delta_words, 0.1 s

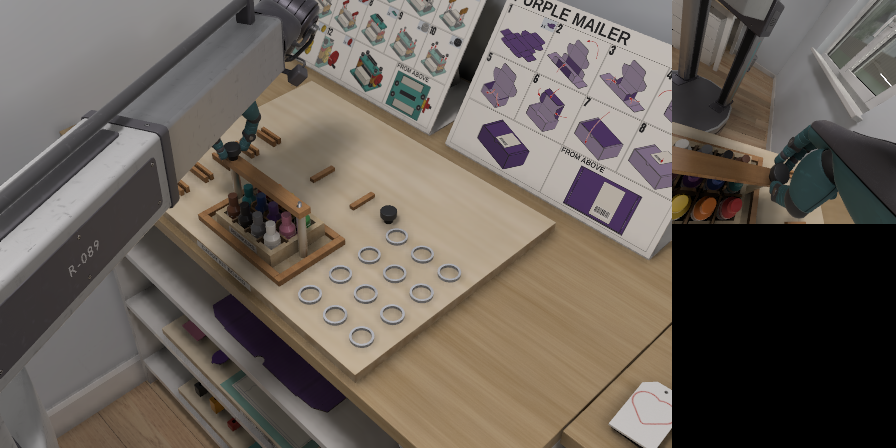R -182 721 992, 0 100 2, -95 1 -31, 19, tips 14 30 122, 24 64 123, 6 65 123, -8 29 72, -16 31 63. Base. Camera 868, -2 67 75, 100 3 0

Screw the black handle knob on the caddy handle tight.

R right 0 cw 28 tipleft 1 close 15t506533484i498484495m499483493r500499496l500499496 B500500500
